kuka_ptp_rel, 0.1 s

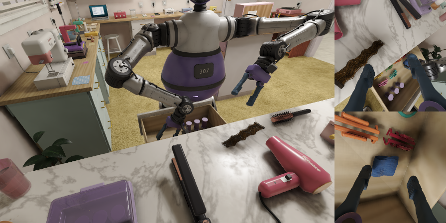R joints 78 37 -119 109 61 -87 80, 384 -272 61, 3 -46 -89, 4 -88 47, 75. L joints 102 39 -105 114 81 -35 -106, 495 23 327, 34 -63 -70, -24 -77 58, 70. Torso joints 130. Camera 971 -383 694, -78 16 -61, 23 97 -3

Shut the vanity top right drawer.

R: PTP_REL {A1 0.93, A2 2.91, A3 1.02, A4 1.89, A5 0.76, A6 1.96, A7 -1.89}
R: GRIP(82.0)
